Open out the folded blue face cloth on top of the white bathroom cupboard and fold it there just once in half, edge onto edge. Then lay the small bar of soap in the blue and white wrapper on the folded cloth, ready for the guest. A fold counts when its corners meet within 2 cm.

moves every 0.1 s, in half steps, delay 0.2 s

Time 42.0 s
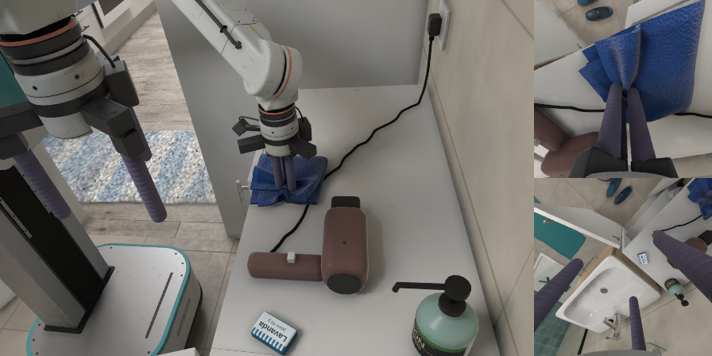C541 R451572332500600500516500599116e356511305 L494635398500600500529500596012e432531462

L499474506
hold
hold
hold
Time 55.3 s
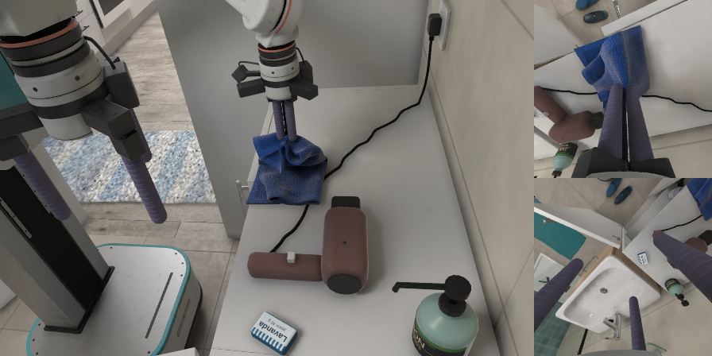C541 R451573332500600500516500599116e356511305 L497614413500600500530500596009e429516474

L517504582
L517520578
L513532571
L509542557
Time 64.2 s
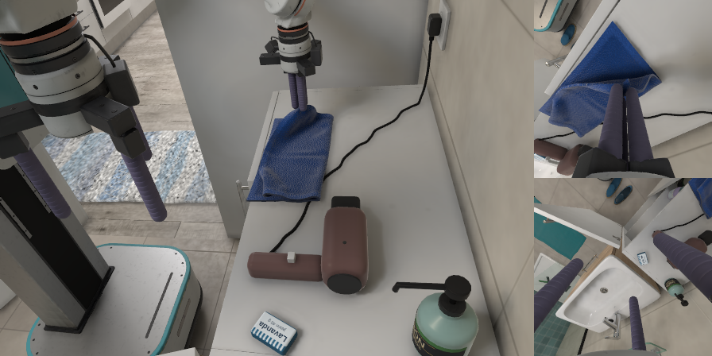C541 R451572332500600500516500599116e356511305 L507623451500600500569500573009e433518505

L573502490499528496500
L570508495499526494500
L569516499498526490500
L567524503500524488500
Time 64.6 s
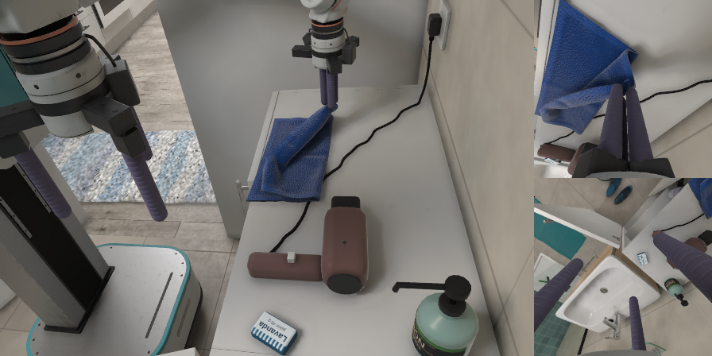C541 R451572332500600500516500599116e356510305 L524622448500600500584500554009e440532496

L565532504499524484500
L564538508498524476500
L560540510498524472500
L557542513497522470500
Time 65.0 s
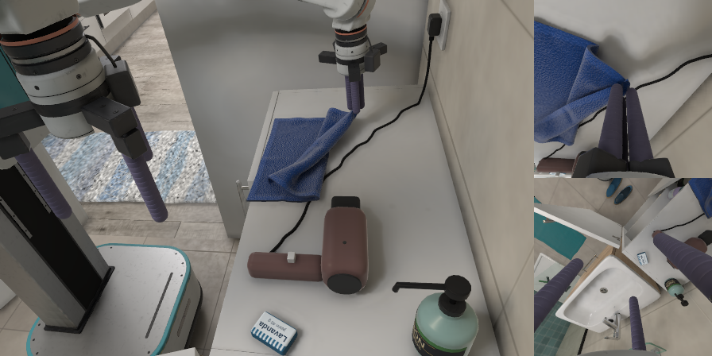C541 R451573332500600500516500599116e356510305 L539629448509600498592492537009e443547488

L546534511496516476523
L525518506498508488500
L513486504
L509454505
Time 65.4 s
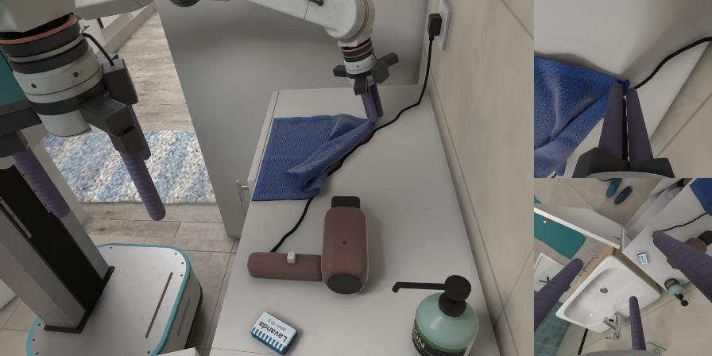C541 R451572332500600500516500599116e356510305 L549637450525597494594477524009e444553489

L494436499502504502500
L463436484504510510500
L436446470507514515500e495460505
L416464459507520521500
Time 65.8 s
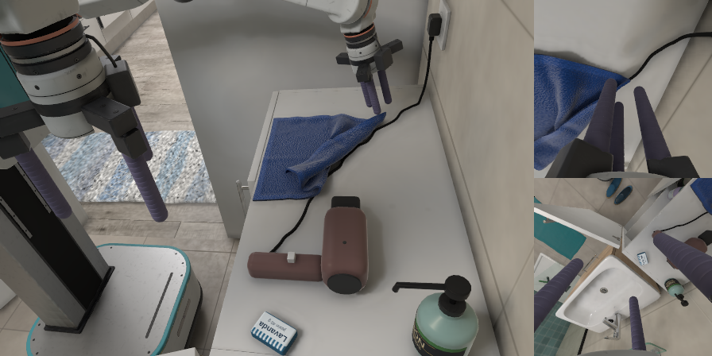C541 R451572332500600500516500599116e356510305 L549627450524597494595478521032e444550489

L407478452508524525500
L407484448510524527500
L406492446507524521506
L408504446504522512500
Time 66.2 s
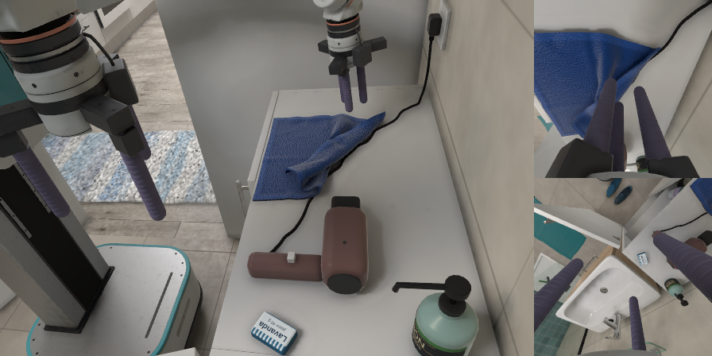C541 R451572332500600500516500599116e357510305 L532620440508600498600492505032e442541490

L410514446501520504512
L414522443500520502500e492478503
L415528441500520502506e494484499
L415528441500520502500e494486491
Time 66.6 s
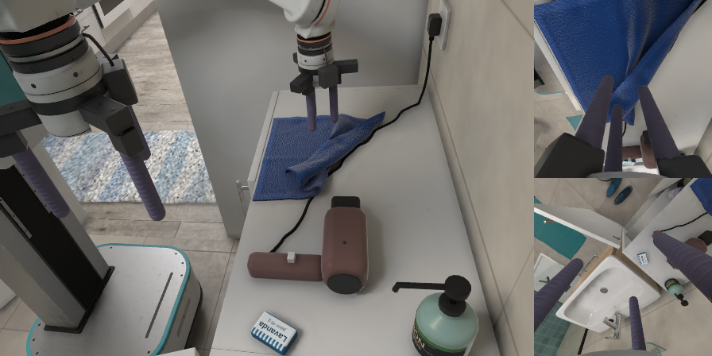C541 R450572332500600500516500599116e356510305 L512621428501600500599499488044e440532489

L430518453500516502500
L464510477
hold
L500500502498500500500
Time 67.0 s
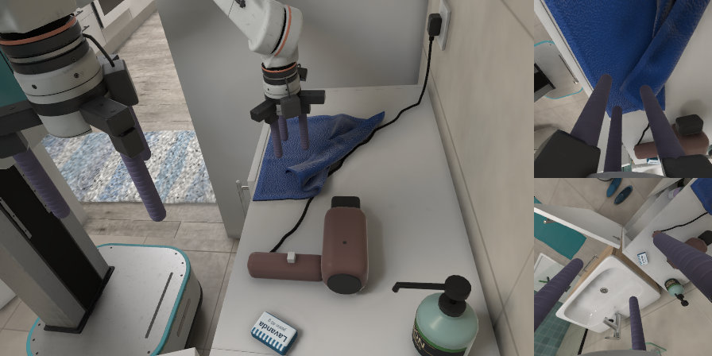C541 R451572332500600500516500599116e356510305 L496627416501600501597500475050e438529488

hold
L498496502
hold
hold
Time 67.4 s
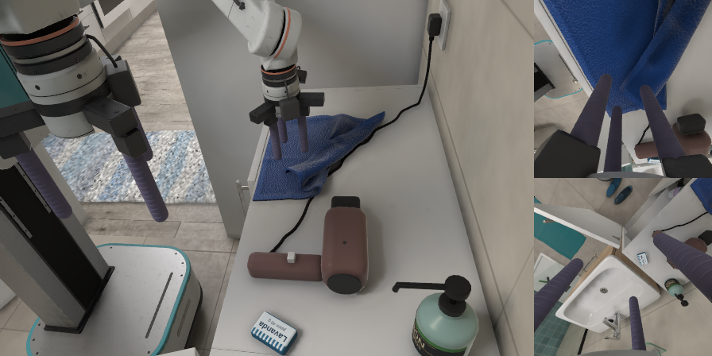C541 R451572332500600500516500599116e357510305 L496627416500600500597500475050e438529488

L503504495498500488500
L509506491494498477500
L506502487491498471500
L506502487491500469500
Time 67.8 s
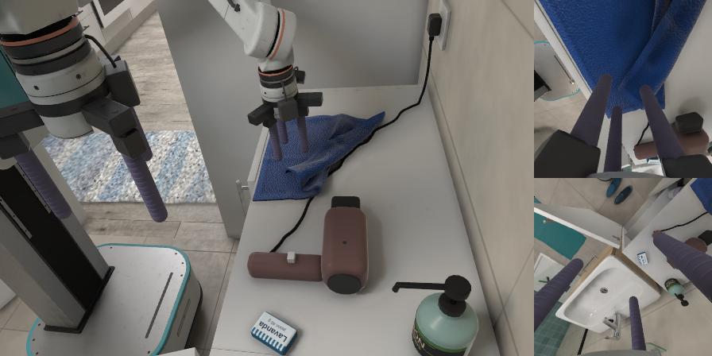C541 R451573332500600500516500599116e356511305 L497628415507600499597493476050e438528488

L506506487493500469500
L508508489493498471500
L506512489492498475500e485476480
L505518491495500479500
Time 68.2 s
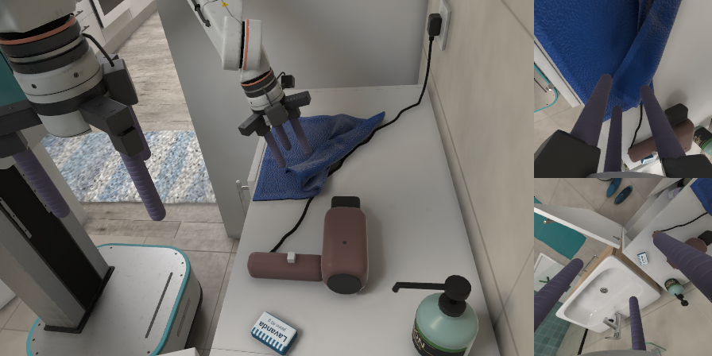C541 R451572332500600500516500599116e356510305 L499629413529595494593470477050e434520488

L501522496498500486500
L500526498
L500522500
L500510502500500500486
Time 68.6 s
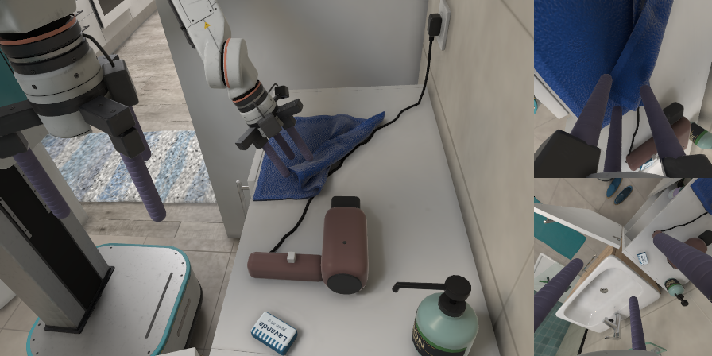C541 R451572332500600500516500599116e356510305 L500634411541591491588458479050e431516482

L497500505
L492500503498500500472
L492502503
L494502503500500500490
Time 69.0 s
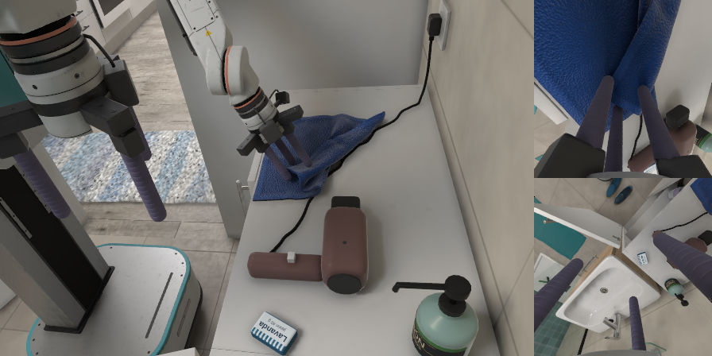C541 R451572332500600500516500599116e356510305 L500636411541591490588458479031e432517481

L494502503500500500490
L492502503500500500495
L494500501
hold
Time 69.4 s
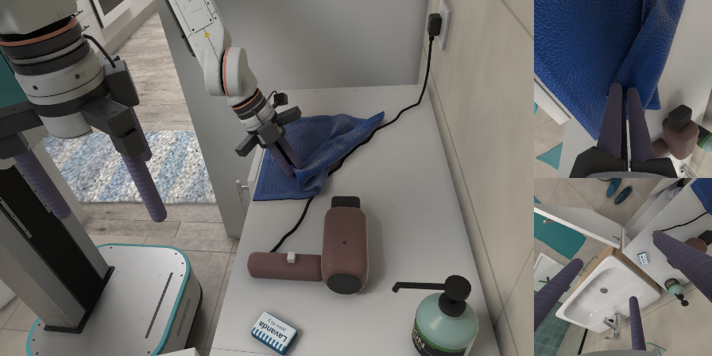C541 R451572332500600500516500599116e356510305 L499637411541591490588458479012e431517481

L502498500
L502496500
L500492500
L500484500
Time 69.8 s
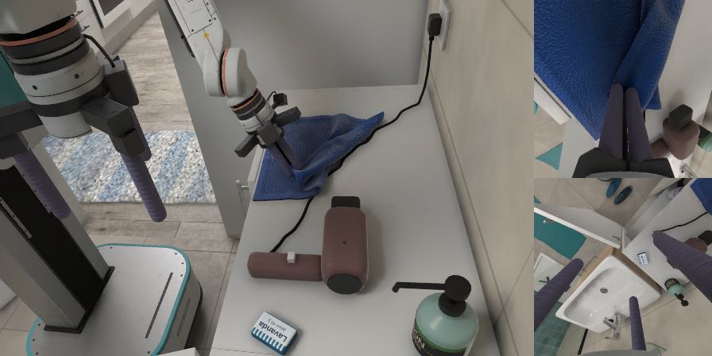C541 R451572332500600500516500599116e356510305 L499637411541591490588458479009e431517481

L504468499
L508454497e499492518
L506466499
hold
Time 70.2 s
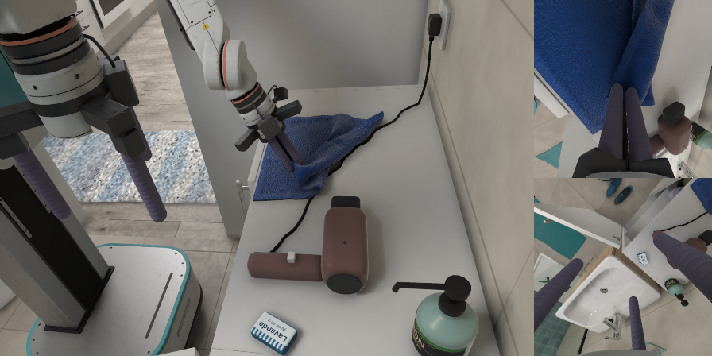C541 R451572332500600500516500599116e356510305 L500632410541591490588458479009e431515482

hold
L498498500
hold
hold
hold
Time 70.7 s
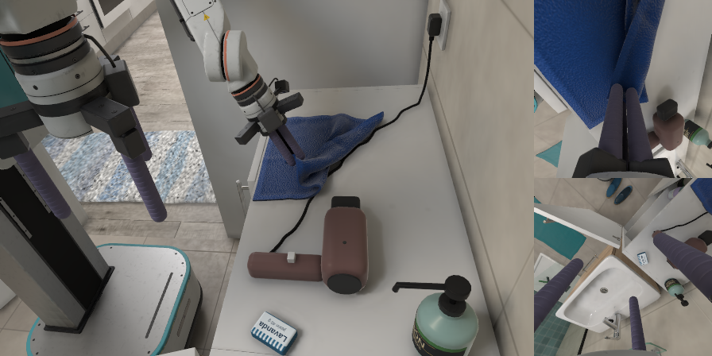C541 R451572332500600500516500599116e356510305 L500629410541591490588458479009e431515484

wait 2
L508494499504506514500
L517488495510512527500
L519488495511514531500
L517488495509514531500
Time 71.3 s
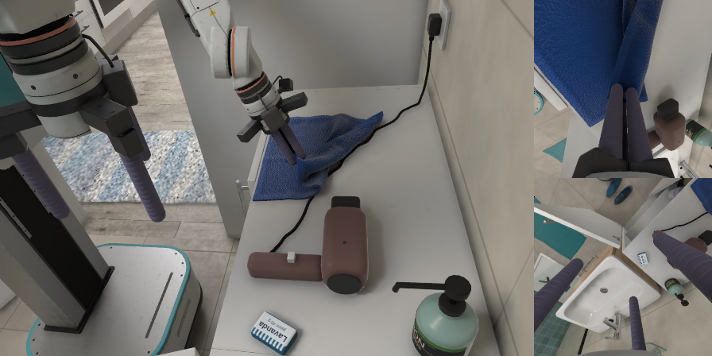C541 R451572332500600500516500599116e356510305 L502628409535593492590465476009e432517485

L515486495509512529500
L513486494508512527500
L521486493507514521500
L537482490504520510500
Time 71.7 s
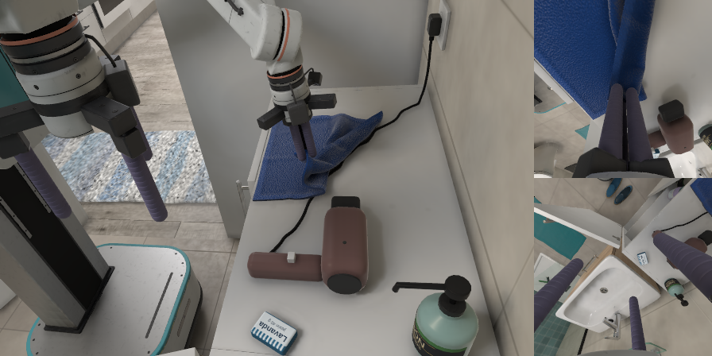C541 R451572332500600500516500599116e356510305 L506625408511599497593488464009e438530483

L549482488500524500500
L561486486496528490500
L566494483495528483500
L562504482492526477500
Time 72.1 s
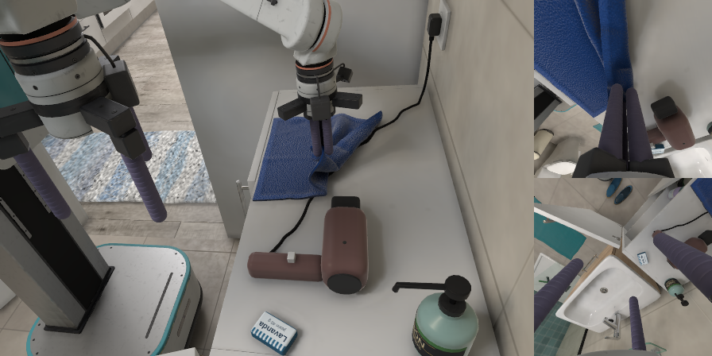C541 R451572332500600500516500599116e356510305 L515622405504600497586495449009e439542472

L558514481492524473500
L556520481491522471500
L551528476491522469500
L548534470491520469500
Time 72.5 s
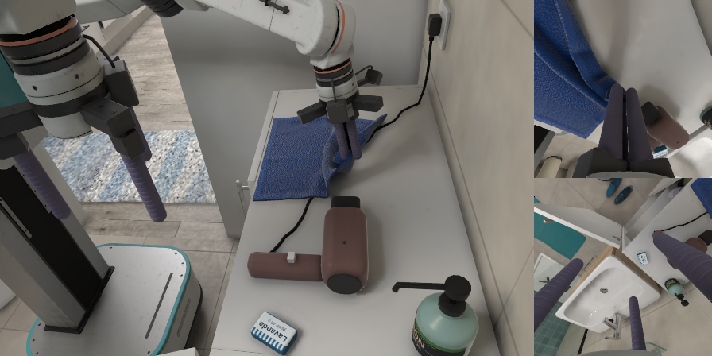C541 R451572332500600500516500599116e356510305 L529624400519598490572479434009e439549467

L543538467491520469500e503528506
L541540467491520467500e507532507
L534532472492516473523
L518514483495508485500
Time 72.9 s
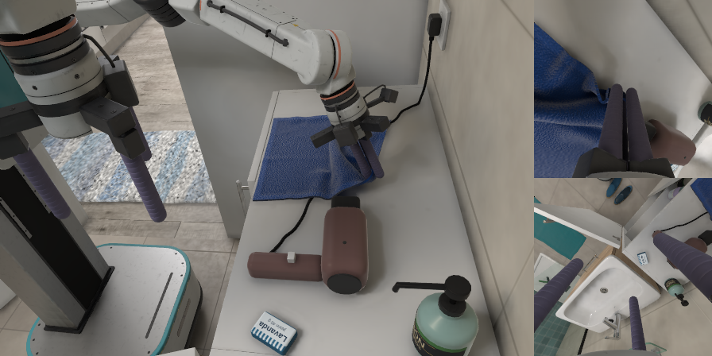C541 R451572332500600500516500599116e356511305 L539633394537591480554461425009e440555467

L510498488496502490500
L517492479492500487500
L523486470487500484500
L525472468489500484500
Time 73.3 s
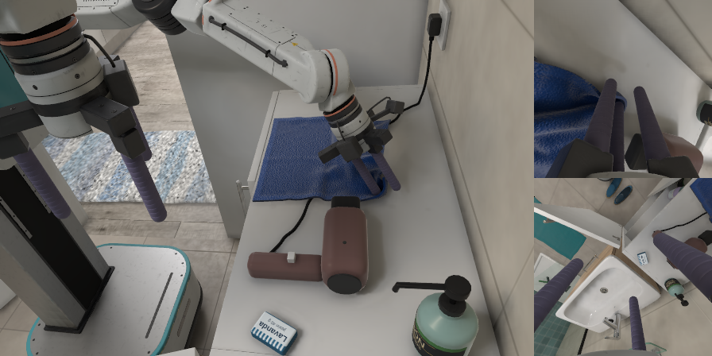C541 R451572332500600500516500599116e356511305 L543635389546585474545453424032e440559466

L517456479492500489500
L500440498498498500500
L481438519504494512500
L464460538507488521500
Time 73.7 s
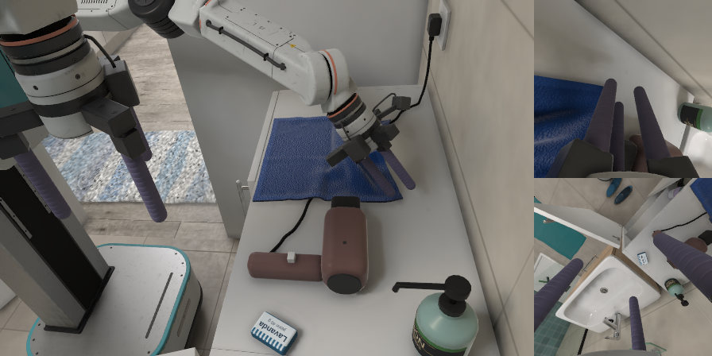C541 R451573332500600500516500599116e356511305 L548629384553579469541444428032e439559463

L455484548509482529500
L452490552509482531500
L450492555511482533500
L448492555511482533500
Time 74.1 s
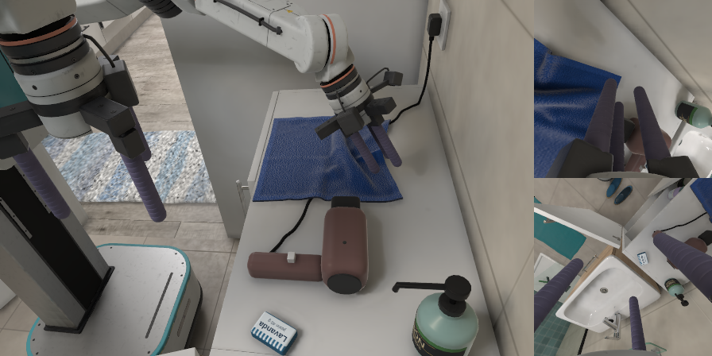C541 R451572332500600500516500599116e356511305 L540621391542588478556456430032e439550467

L448492553511482533500
L448492555511482533500
L446494553509480531500
L442498554508478527500e507488531
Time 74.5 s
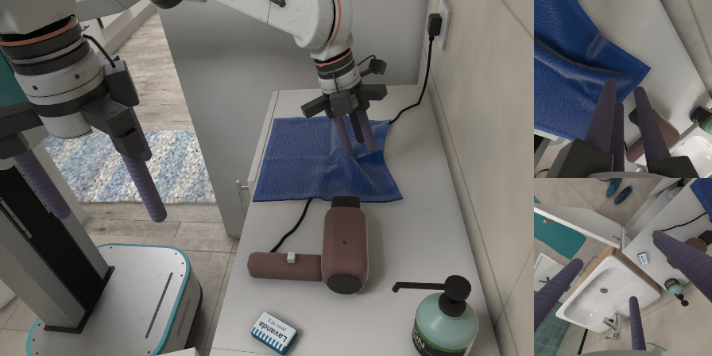C541 R451572332500600500516500599116e356511305 L530619403522597490574477436032e439546469

L442504552507478521507
L443508546504480514500
L443514538501480508500
L445516535501480506513
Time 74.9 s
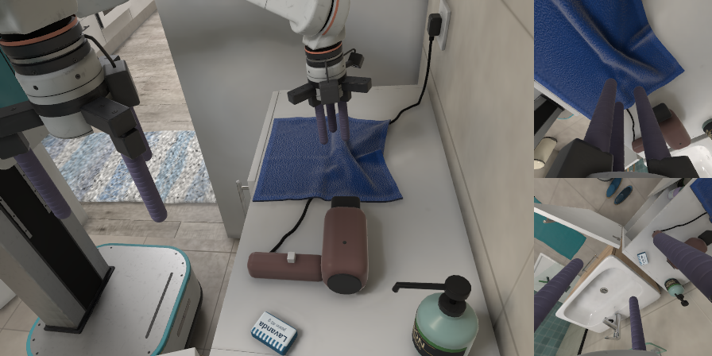C541 R451572332500600500516500599116e356510305 L518619413507600497585493448032e440541477

L440520540501476506500
L430520546501474506500e491462558
L421522551503470506505e489464558
L416524554501468506500
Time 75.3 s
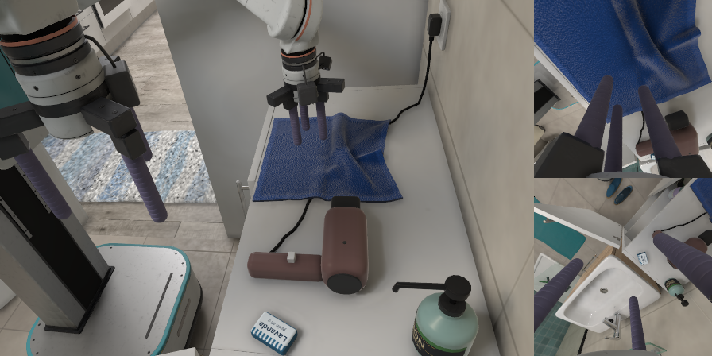C541 R451573332500600500516500599116e356510305 L506624421503600499593496464045e440532489

L432520543501474504500
L469512521
L492504503
hold
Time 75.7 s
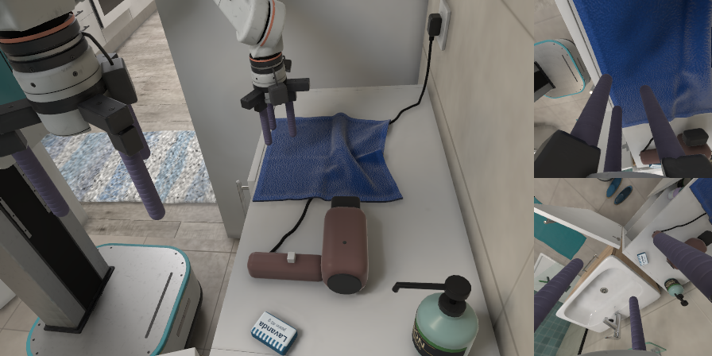C541 R451572332500600500516500599116e356510305 L490628431501600500599499483050e436523501

L498496500500500502500
hold
hold
hold
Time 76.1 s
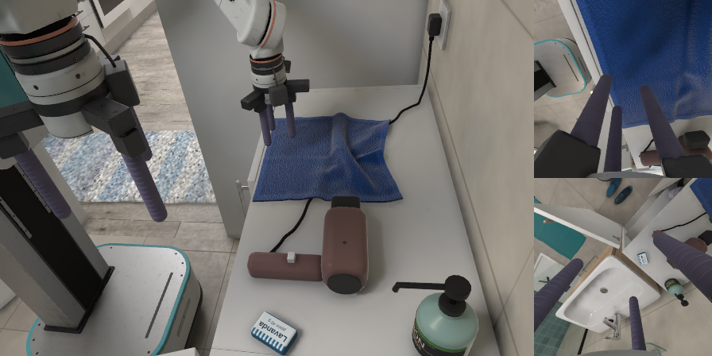C541 R451572332500600500516500599116e356510305 L491628431500600500599500484050e436522502

L542498509500496490500
L584494521498492478500
L597490525498490474500
L600490526498490474500e506514499
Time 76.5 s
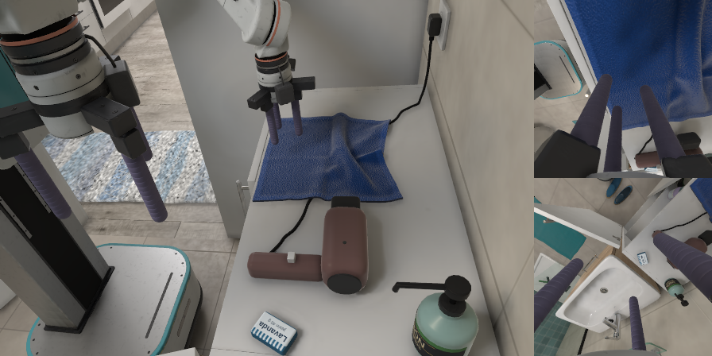C541 R451572332500600500516500599116e357510305 L497628432505600500599495486050e436523501

L601492526498492474500e510520498
L599492524498492474500e509520494
L599492524498490474500
L599492524498490472500
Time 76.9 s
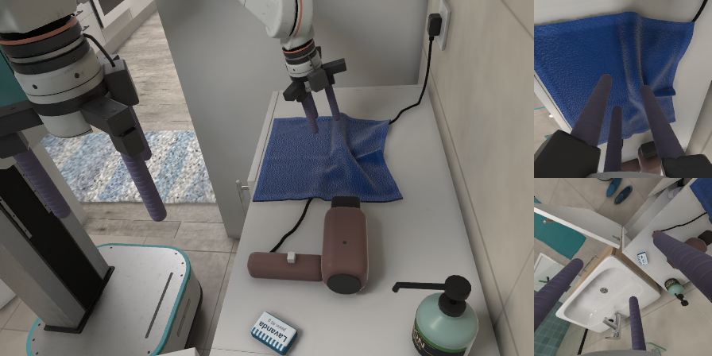C541 R451572332500600500516500599116e356510305 L519626438523597500597477492050e438526500

L597496523498492472500
L594504517498492476500
L580528507
L561548498499498492500
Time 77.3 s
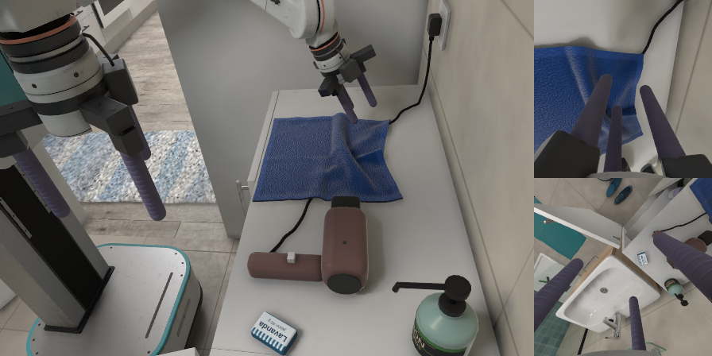C541 R451572332500600500516500599116e356510305 L541626443541591500591459500050e440531497

L536550496
L514540498
L500524500
L500510502
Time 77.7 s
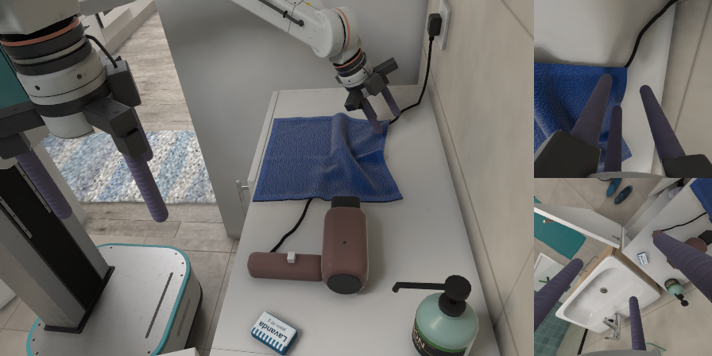C541 R451573332500600500516500599116e356510305 L553636443545589501589455501050e443545489

L508504509500492500500
L513504516500486500500
L515502518500482500500
L515502520500482500500
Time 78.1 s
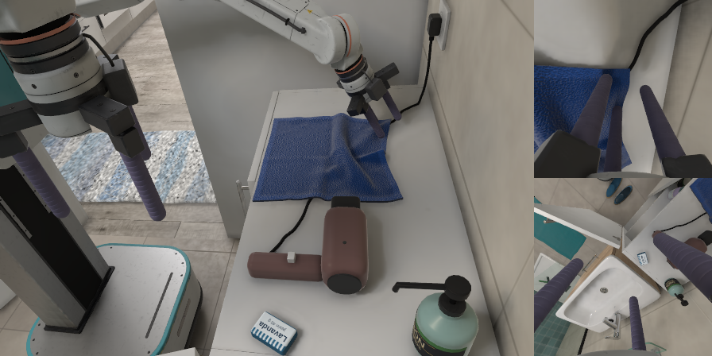C541 R451572332500600500516500599116e356510305 L554638444545589502589455505050e444549488

L515502520500482500500
L515502520500482500500
L508498511
L501488504502496500500
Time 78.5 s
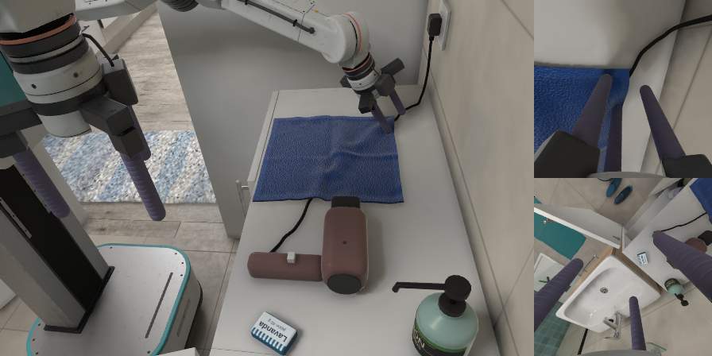C541 R451572332500600500516500599116e356510305 L558638448544589508588455517050e444554483

L494460501
L485434494500502500500e498452523
L472440478499512506500e497456521
L459466462500522514500e495478507
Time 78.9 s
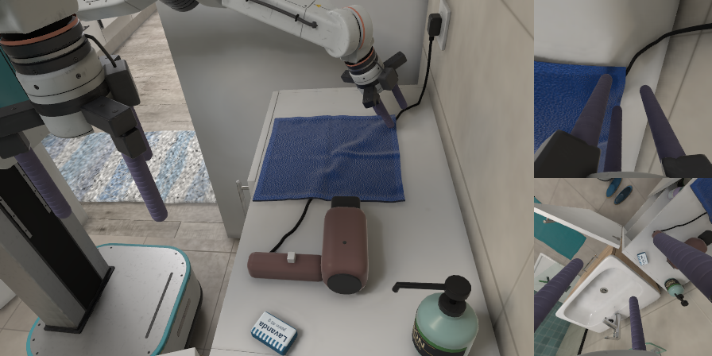C541 R451572332500600500516500599116e356510305 L558632448544589510587455519050e443553482

L454482451501528516500
L453488445501528518500
L450488443501528518500
L448486444499530518500
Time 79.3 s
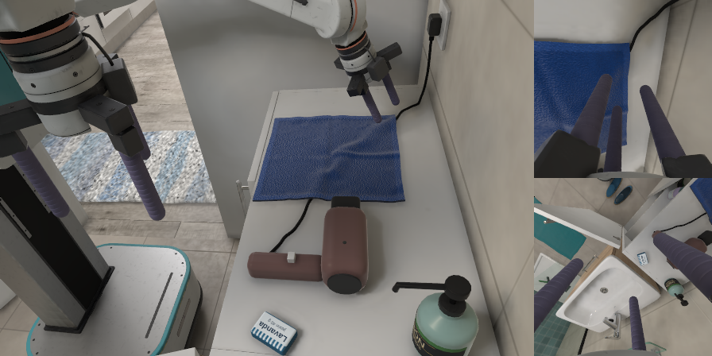C541 R451572332500600500516500599116e356510305 L549625439536593504593463504050e443545485

L445482446499530516500
L445484448499528516500
L451490445501528518500
L457496446501526518500
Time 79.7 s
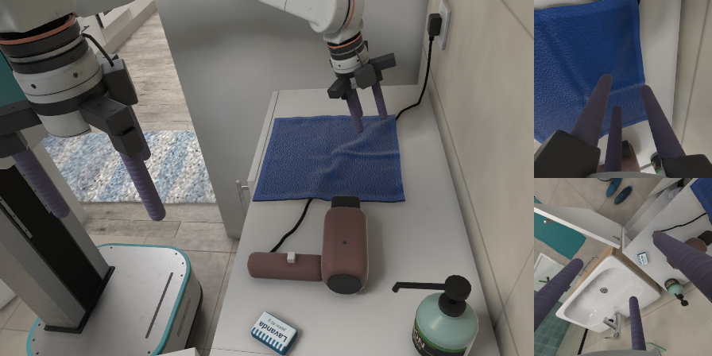C541 R450572332500600500516500599116e356510305 L538622426524597497595476482050e442544483

L472496466500516510500
hold
hold
L497498505
